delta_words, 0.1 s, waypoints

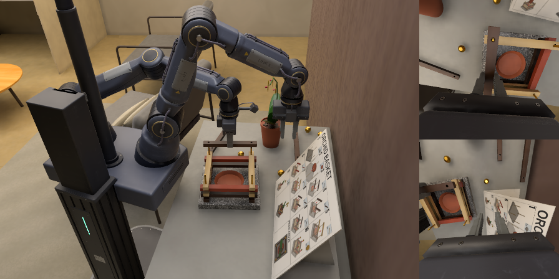R 221 686 940, 0 100 0, 99 0 -14, 27. L 30 778 1035, -1 100 1, -8 0 -100, 19. Base. Camera 937, -4 59 81, 100 6 0

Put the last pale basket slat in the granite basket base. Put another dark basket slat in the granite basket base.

R right 0 L down 7 near 1 tipaway 0 close 19 B500500501
